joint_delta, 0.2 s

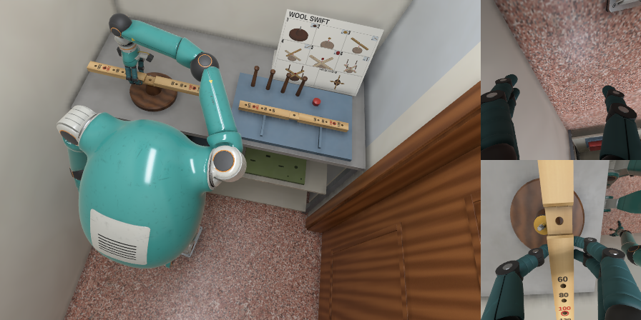R joints 139 4 -72 62 -78 99 83, 393 218 935, 0 -6 -100, -99 -11 0, 29, tips 0 -23 145, 12 23 147, -12 23 146. L joints 23 21 -126 38 -20 -17 -132, -166 299 233, -27 -2 -96, -18 -98 7, 126, tips 0 75 145, 12 -74 147, -12 -74 147. Torso joints 353. Base. Camera -283 -289 1873, 44 3 -90, 29 -95 11

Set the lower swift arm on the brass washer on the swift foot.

R502493499481499503488485t500530485i500475490m500476491 L500500500499499500500500 B500500500
